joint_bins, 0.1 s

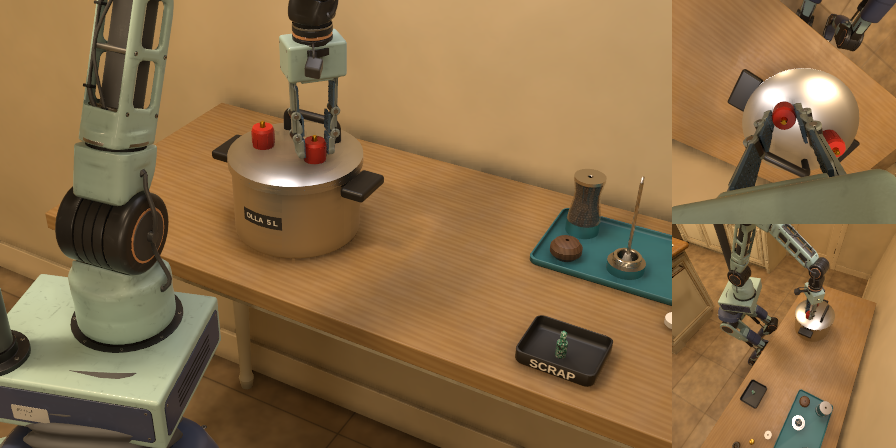R joints 11 17 -11 102 3 61 -53, 458 -157 193, 0 0 -100, -50 86 0, 37. Torso joints 300. Camera -884 -498 919, 82 19 -54, 22 -98 -1

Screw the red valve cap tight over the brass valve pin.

123 129 122 128 130 129 170 0 128
